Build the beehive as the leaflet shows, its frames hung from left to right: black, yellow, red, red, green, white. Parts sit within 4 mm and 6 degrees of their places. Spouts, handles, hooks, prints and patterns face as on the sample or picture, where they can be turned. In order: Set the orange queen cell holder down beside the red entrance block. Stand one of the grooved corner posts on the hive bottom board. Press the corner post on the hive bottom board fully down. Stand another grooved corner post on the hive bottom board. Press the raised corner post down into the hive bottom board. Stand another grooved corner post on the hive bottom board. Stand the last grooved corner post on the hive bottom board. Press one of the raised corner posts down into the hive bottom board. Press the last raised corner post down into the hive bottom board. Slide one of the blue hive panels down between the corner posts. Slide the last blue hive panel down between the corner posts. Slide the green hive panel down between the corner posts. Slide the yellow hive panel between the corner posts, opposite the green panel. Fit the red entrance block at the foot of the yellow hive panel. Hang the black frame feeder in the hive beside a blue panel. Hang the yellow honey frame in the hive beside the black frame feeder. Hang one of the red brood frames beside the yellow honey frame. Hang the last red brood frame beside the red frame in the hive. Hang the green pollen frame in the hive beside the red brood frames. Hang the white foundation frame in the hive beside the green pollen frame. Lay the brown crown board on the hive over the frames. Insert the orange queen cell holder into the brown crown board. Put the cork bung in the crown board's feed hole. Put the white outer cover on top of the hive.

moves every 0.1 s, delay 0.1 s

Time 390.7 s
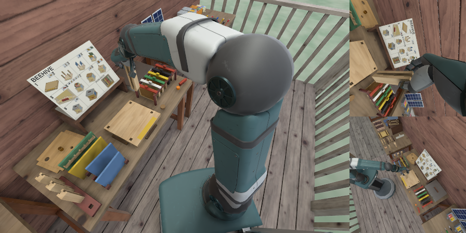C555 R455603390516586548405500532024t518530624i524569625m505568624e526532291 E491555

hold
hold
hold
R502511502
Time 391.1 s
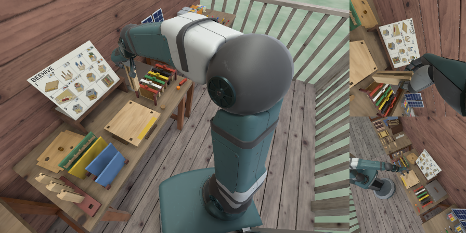C555 R455603390516586548405500532024t518530624i524569625m505568624e526532291 E491555

R504524505500501500500
R506539510499502500500
R507549513499503500500
R508554513500503500500
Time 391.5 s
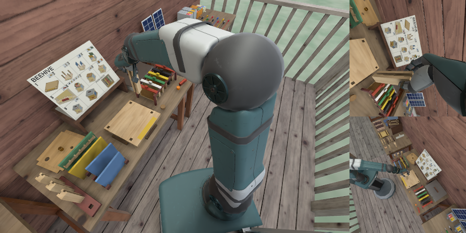C555 R456612392517586547406501533024t518530624i524569625m505568624e524533294 E491555

R508555513500503500500
R508555513500503500500
R508556513500503500500
R508555513500503500500
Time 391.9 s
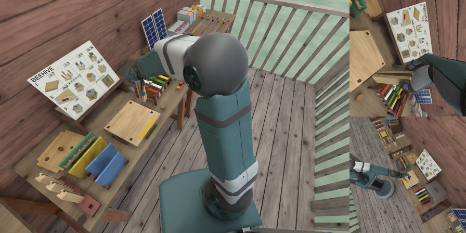C555 R459635397519587546407501537024t518530624i524569625m505568624e519539305 E491555

R508555513499503500500
R508553512499503500500
R507550511500503500500
R506539508
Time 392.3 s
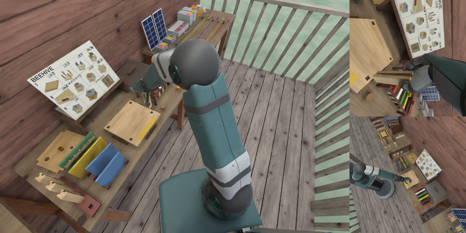C555 R462658403521587544409501541024t518530624i524569625m505568624e512548318 E491555

R504527505
R502512502
hold
R500500500
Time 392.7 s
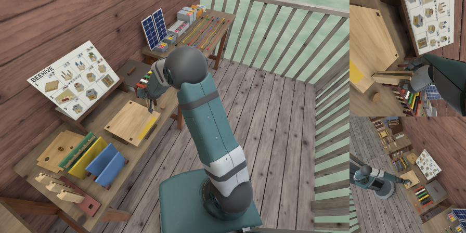C555 R464671405522587544410501543024t518530624i524569625m505568624e510555324 E491555

hold
R500500500
hold
hold
R499500500
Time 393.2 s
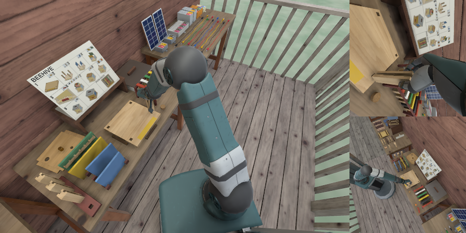C555 R464671405522587544410501543024t518530624i524569625m505568624e509555325 E491555

R499502501499501501500
R499503501
R500504500500500500500
R500506500
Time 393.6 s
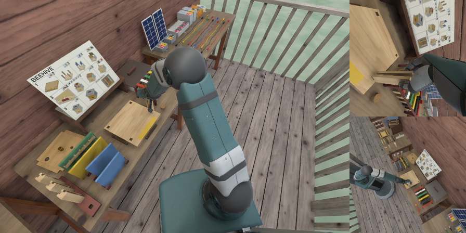C555 R464672406522588543410501544024t518530624i524569625m505568624e509556325 E491555

R500507500
R500509500
R501512499
R501514499
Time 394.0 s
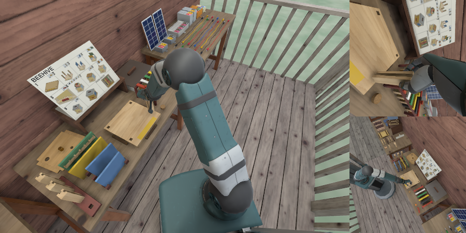C554 R463674406522587544410501543024t516530624i525569625m504569623e508557326 E491555

R501513500
R500510500
R500508499
hold
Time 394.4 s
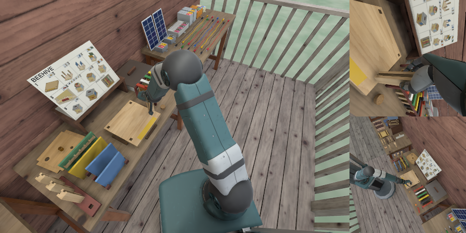C555 R463677406522587544410500543024t515530624i525569625m504568623e507559328 E491555

R501506499
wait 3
R500503499t502516495i499492498m500492497
R500500500t500501500i500499500m500499500
R500500500t500498500i500502500m500502500
Rt500497500i500504500m500504500
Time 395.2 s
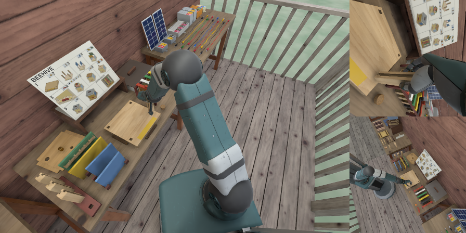C555 R464677406522587544410501543025t515529624i525569625m504569623e508559327 E491555

Rt500487500i500511500m500511501
Rt500472499i498523500m500523501
R500500501499502502500t500470500i497523501m500528501
R499501501498505505500i497518500m500518501
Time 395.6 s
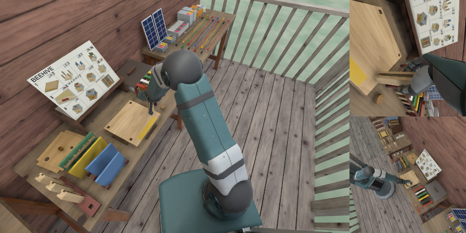C555 R464677406522587543410501543051t515515625i525581626m504581625e508559327 E491555

R499503502497509508500
R499504503496511510500
R499505504496513512500
R499505504496513513500
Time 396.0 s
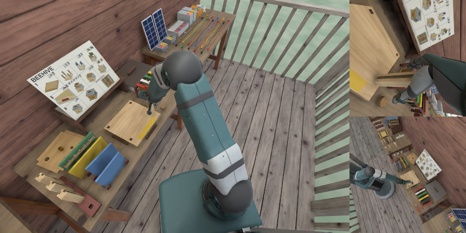C555 R463678406517591537416494553090t515494624i522599626m504599625e508560328 E491555

R499505504496513513500
R499506504495513513500
R499506504495513513500
R499505504495513513500
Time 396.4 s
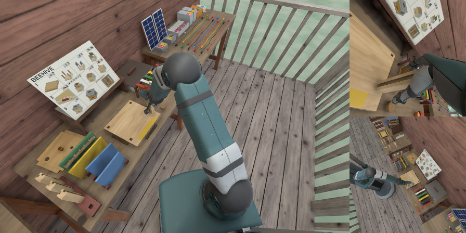C555 R462680408506595529429484569090t515494624i522599626m504599625e508562330 E491555

R500505503496512512500
R500506503496510511500
R500508502497509509500
R499511502498507508500
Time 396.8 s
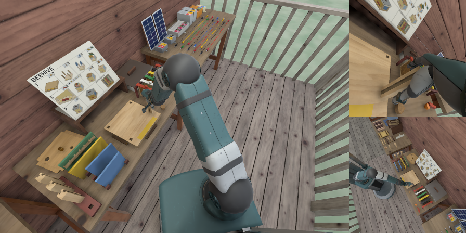C555 R461683409494597522446478581090t515494624i522599626m504599625e507565332 E491555

R500512500
R500511500
R500511499500500500500
R500515499
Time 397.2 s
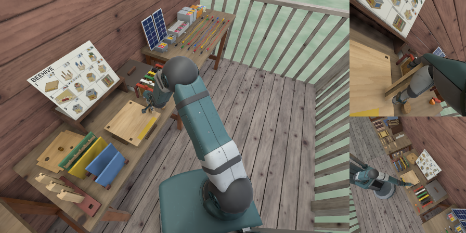C555 R461686409488597522453475585090t515494624i522599626m504599625e507568334 E491555

R501518498
R501520498
R501521498
R501520498
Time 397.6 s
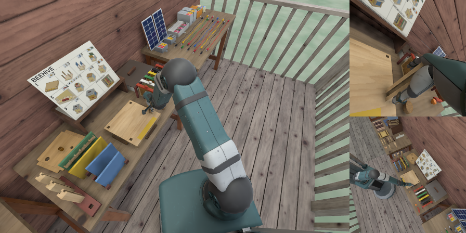C554 R460689410488597522453475585090t515494624i522599626m504599625e506570336 E491555

R501520497
R501520498
hold
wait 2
R501501499
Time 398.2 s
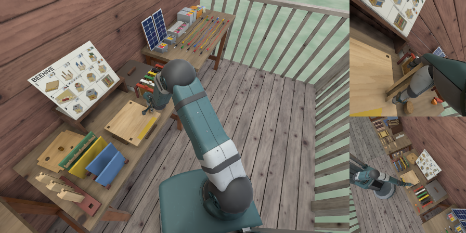C554 R460690410487597523453474585090t515494624i522599626m504599625e505571337 E491555

R500483499
R498472501
R499467500
R500470499
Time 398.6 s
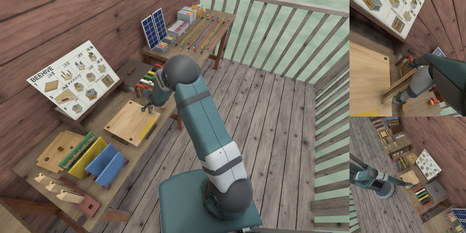C555 R461682409488597521453476585090t515494624i522599626m504599625e507566333 E491555

R499473500
R497474498499500500500
R495476493499499500500
R486484481498497501500
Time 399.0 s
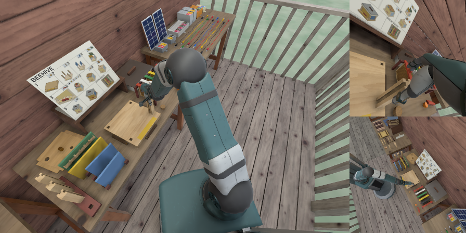C555 R460671408488597520453476585090t515494624i522599626m504599625e510558328 E491555

R477492469497496501500
R471496461496495502500
R468497458495495502500
R467498457495494502500
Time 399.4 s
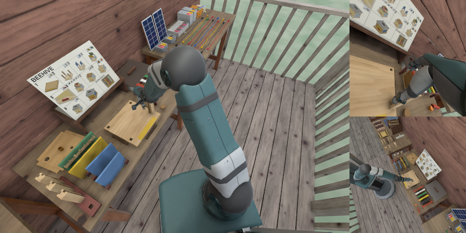C555 R451667395485598515448479583090t515494624i522599626m504599625e508553321 E491555

R467497456495494501500
R467497456495494501500
R466497456495493501500
R466497456495493501500
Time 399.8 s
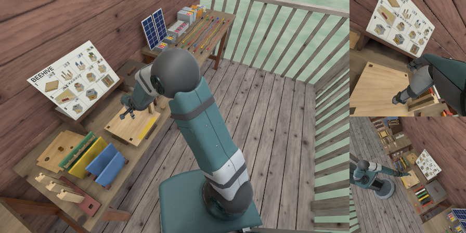C555 R437666377482598507441484579090t515494624i522599626m504599625e504550314 E491555

R466497456495493501500
R466497455495493501500
R466497455495494501500
R466497456495494500500
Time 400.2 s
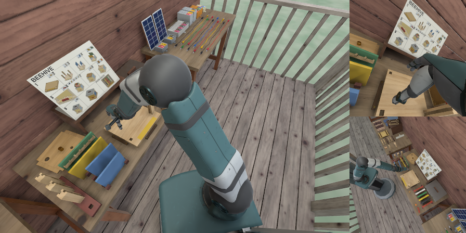C555 R424665359481598499434488574090t515494624i522599626m504599625e499548307 E491555

R466497456495493500500
R467497455495493500500
R467497455495494500500
R467497456495494500500
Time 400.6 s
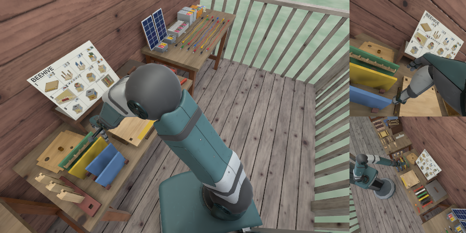C555 R410663340482598491427494568090t515494624i522599626m504599625e494549300 E491555

R467497456496494499500
R467497457496494499500
R469497459496495499500
R476498467497496500500
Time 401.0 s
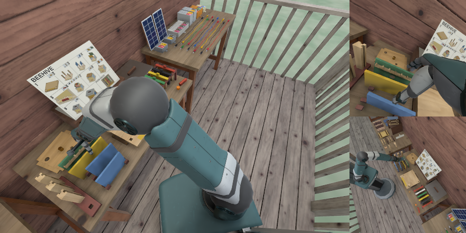C555 R397662323485597483422499562090t515494624i522599626m504599625e489550294 E491555

R484498477498497500500
R492499488
R497499495
hold
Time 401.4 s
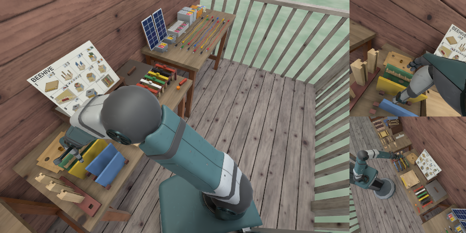C555 R391662315486597480419501559090t515494624i522599626m504599625e486552290 E491555

hold
R500500500 B499500501
B493500511
B482500528
R500499497 B471499544
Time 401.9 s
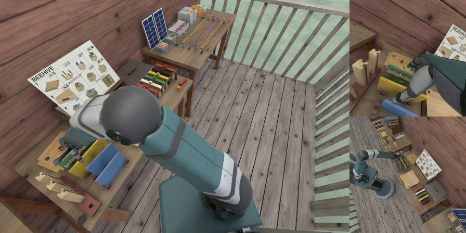C555 R391662314486597480419501559090t515494624i522599626m504599625e486552289 E491555

B467499550
R500499499 B470499544
R501500502 B481500528
hold
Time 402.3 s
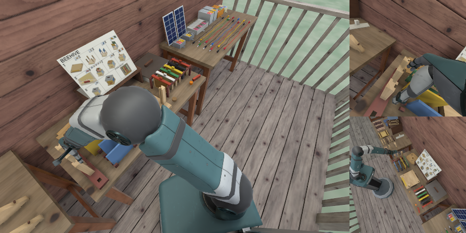C554 R391661315486597480419500559090t515494624i522599626m504599625e486552291 E491555

R500501503
hold
hold
hold
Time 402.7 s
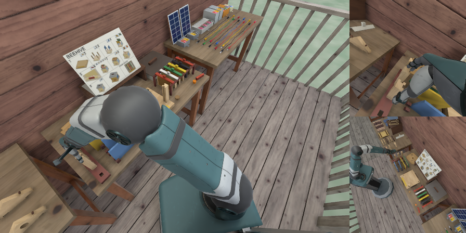C555 R391662314486597480419500559090t515494624i522599626m504599625e486552289 E491555

E506500
E528499
E560497
E594495
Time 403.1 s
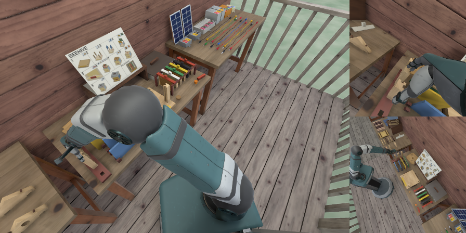C555 R393662317485597481421500561090t515494624i522599626m504599625e487552290 E493555

E620493
E632493
E627493
E605495
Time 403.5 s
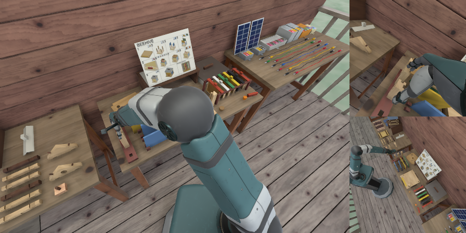C553 R439662356479597489455500589090t515494624i522599626m504599625e512552292 E518554

E571496
R501500500
hold
hold
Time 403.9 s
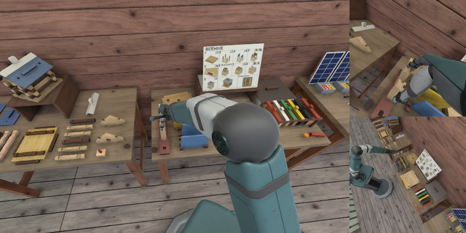C552 R487662371476597497490500599090t515494624i522599626m504599625e533553285 E539553

hold
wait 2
Rt500503500i499498500m500498500
Rt500513500i499488500m500488500
hold
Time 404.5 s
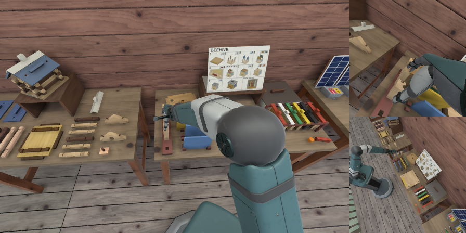C552 R490662371476597498492500600087t515496624i521598626m504598625e534553284 E540553

Rt500512500i500490500m500488500
Rt500510500i500490500m500490500
Rt500507500i500497500m500498500
Rt500501500m500499500
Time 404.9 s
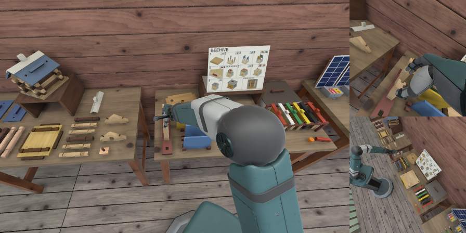C552 R490662371476597498492500600056t515511624i521583626m504582626e534553284 E540553

Rt500503500i500497500m500497500
Rt501516498i500488499m500492499
Rt500501500i501500500m500499500
Rt500498500i500501500m500499500
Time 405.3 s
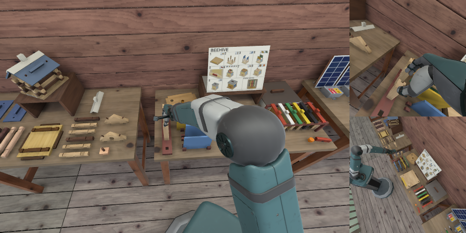C552 R490662371476597498492500600042t515520624i521576625m504578625e534553284 E540553

Ri500503500m500501500
hold
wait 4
R500505500
R500513500500501501500
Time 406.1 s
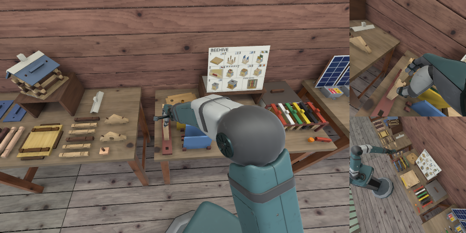C552 R490662371476597498492500600049t515515624i521579625m504579625e534553284 E540553

R501520500
R501523500
R501522500
R501521499
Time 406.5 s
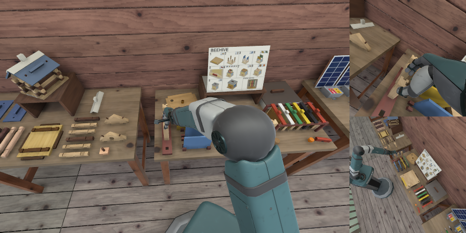C552 R490670371475597498493500600049t515515624i521579625m504579625e532556287 E540553

R501519499
R500516500
R500511500
hold
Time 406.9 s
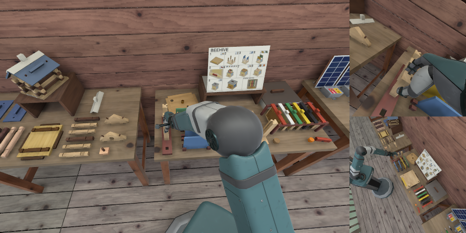C552 R490678371475597498493500600049t515515624i521579625m504579625e531561291 E540553

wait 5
R501499500
hold
hold
R500500500t501504500i500497500m500498500
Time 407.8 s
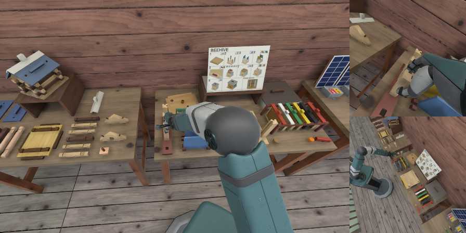C552 R490679371475597498493500600049t515515624i521579625m504579625e531561291 E540553

Rt502517501i501492502m500491502
Rt502522498i501483497m500484495
Rt504529493i501483497m500484495
Rt504530490i500483496m500484494
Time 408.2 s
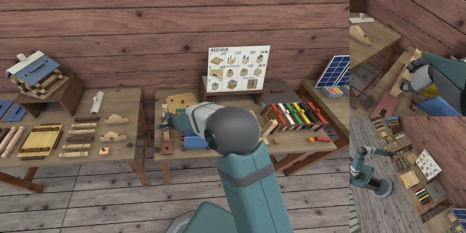C552 R490679371475597498493500600026t517528625i522569625m504569624e531561291 E540553

Rt503530489i500484495m500485493
Rt501531487
Rm501486493
hold
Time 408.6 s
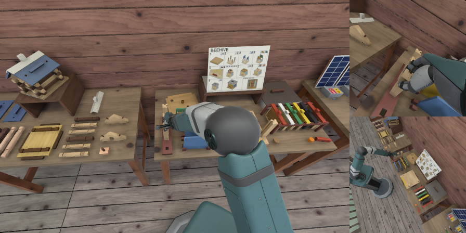C552 R490679371475597498493500600023t519529625i524568625m503566623e531561291 E540553

hold
hold
R500490500
R500481500
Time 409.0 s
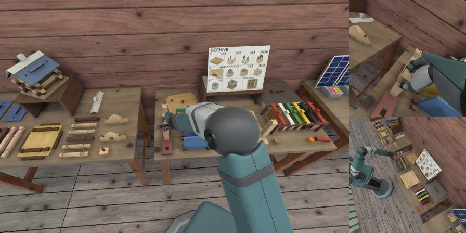C552 R490679371475597498493500600023t519529624i524568625m504567623e531561291 E540553

R500473498499497498500
R499471496498493494500
R497475493497485488500
R495481490496478484500
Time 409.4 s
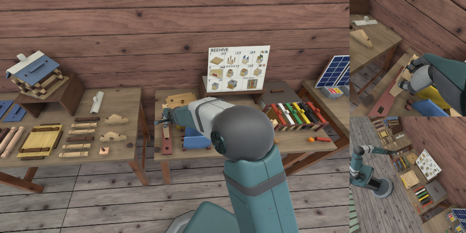C552 R490668370481598495486502599024t519529624i524568625m504567623e532556287 E540553

R494487489495475482500
R494489489495475483500
R495490488495475484500
R495490488495474485500
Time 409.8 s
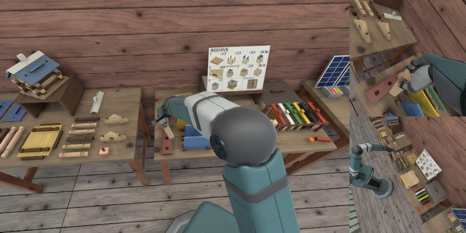C552 R489662365509599487455516588024t519529624i524568625m504567623e531554284 E540553

R495491487494474486500
R496491487494474487500
R496491488494473487500
R496491487493472488500
